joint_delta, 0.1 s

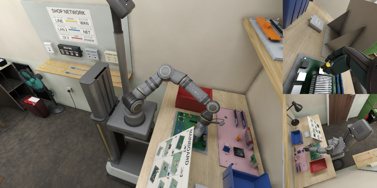R joints -53 55 -71 94 16 75 100, 458 -60 70, 0 0 -100, -46 -89 0, 15, tips 12 25 105, 21 52 106, 5 53 105. Torso joints 533. Base. Camera 313 -545 839, -25 68 -69, 95 32 -3

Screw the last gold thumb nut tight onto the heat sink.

R384403472661415254307506t500497500i500502500m500503500 B500500500
